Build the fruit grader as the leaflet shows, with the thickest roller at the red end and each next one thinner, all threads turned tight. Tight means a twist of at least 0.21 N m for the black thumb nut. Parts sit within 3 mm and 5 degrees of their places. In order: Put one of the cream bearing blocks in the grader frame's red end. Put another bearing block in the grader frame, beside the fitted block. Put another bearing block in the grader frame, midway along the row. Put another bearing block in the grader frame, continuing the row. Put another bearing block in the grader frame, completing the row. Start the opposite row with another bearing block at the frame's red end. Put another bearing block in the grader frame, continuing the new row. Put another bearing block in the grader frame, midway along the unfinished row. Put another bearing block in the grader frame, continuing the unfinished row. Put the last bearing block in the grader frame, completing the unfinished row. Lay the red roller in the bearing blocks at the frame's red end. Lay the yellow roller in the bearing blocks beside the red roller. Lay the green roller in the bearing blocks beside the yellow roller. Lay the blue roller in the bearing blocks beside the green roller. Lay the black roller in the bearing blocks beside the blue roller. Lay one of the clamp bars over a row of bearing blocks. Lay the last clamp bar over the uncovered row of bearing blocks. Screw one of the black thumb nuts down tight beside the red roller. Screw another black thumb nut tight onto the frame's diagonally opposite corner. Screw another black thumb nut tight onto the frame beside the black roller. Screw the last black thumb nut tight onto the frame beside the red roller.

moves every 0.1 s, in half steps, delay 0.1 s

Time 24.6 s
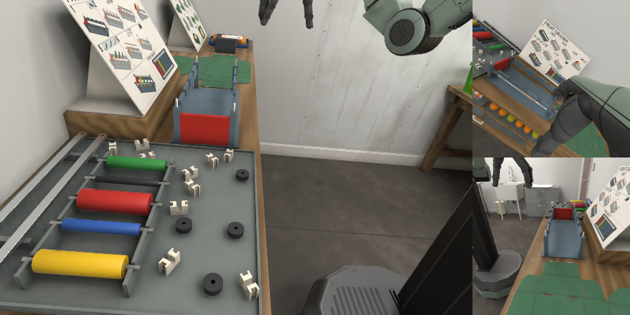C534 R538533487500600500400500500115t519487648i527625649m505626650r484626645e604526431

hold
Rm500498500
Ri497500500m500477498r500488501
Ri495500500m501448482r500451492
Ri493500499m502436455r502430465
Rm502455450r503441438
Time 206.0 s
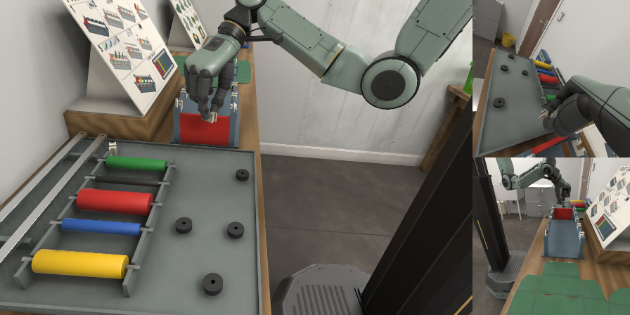C534 R488571405493599491432489428001t520541648i522567650m508554576r486551568e578542392

R522488621504548498500
R522488621502548499500
R522488621502548499500
R523488623504546498500
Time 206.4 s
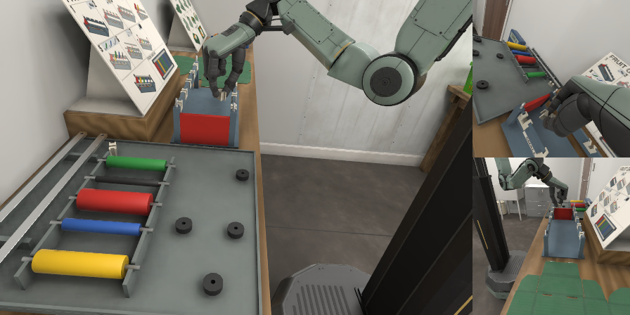C534 R493568432491599494411489457001t520541648i522567650m508554576r486551568e581542396

R523488623504544498500
R522488621502540499500
R522488621502538499500
R524488620502534499500
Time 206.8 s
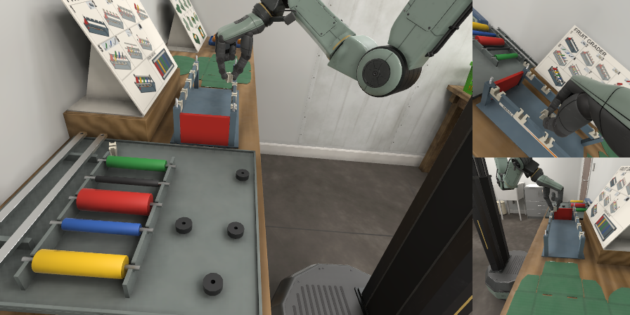C534 R498565459490599497401490487001t520541648i522567650m508554576r486551568e581541403

R521492613502530499500
R518500601502522499500
R515514574504514498500
R510528544504508498500
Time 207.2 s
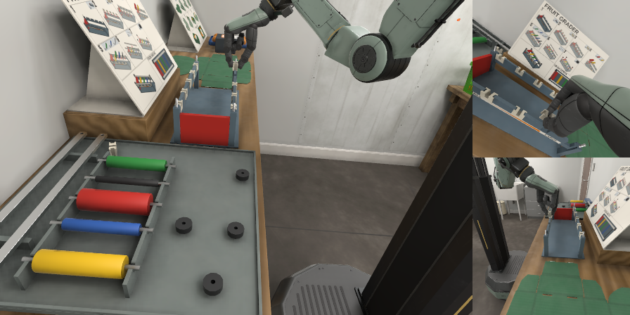C534 R502565482490600499401490506001t520541648i522567650m508554576r486551568e579537413

R504526520
R501512506
hold
hold
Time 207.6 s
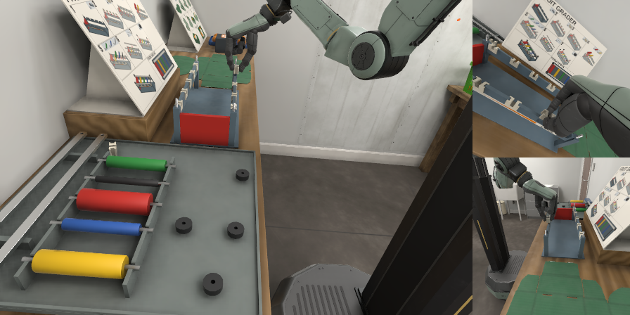C534 R503569486491600500401491508001t520541648i522567650m508554576r486551568e579536415

hold
R497502499501502497500
R493504499499504492500
R493506499498504490500
R496508502
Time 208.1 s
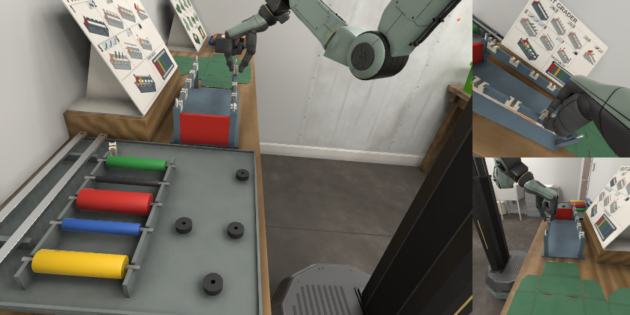C534 R503569486494600500401494510001t520541648i522567650m508554576r486551568e578536415

R500510500
R502510499
R502510499
R500510500
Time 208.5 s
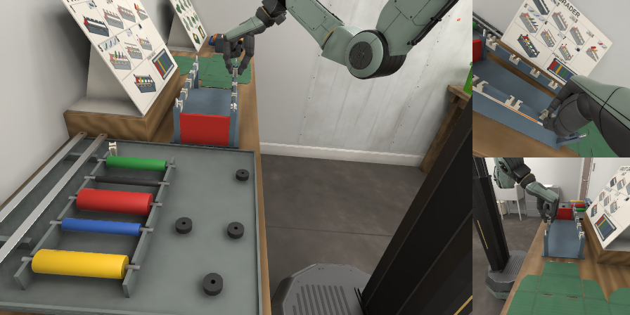C534 R502571486496600500401496510001t520541648i522567650m508554576r486551568e578536416

R498510501
R500510500t503512497i501490497
R500510500
R500510500
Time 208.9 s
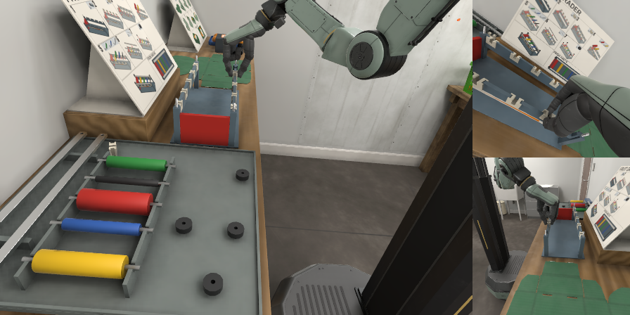C534 R502574486496600500401496510001t520541648i522567650m508554576r486551568e578536415

R499510498
R499512498
hold
R500504500
